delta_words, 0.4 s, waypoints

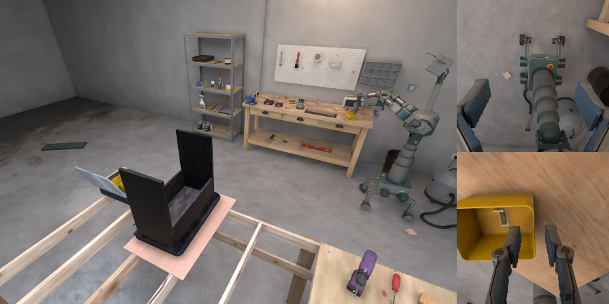R 1671 1116 2816, 0 100 0, 94 0 33, 30. L 1528 924 2192, 0 100 0, 40 0 92, 96. Base. Camera 2076, 0 52 85, 100 0 0

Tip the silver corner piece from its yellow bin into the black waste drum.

R down 10 tipaway 0 L right 0 tipaway 0 B500500500
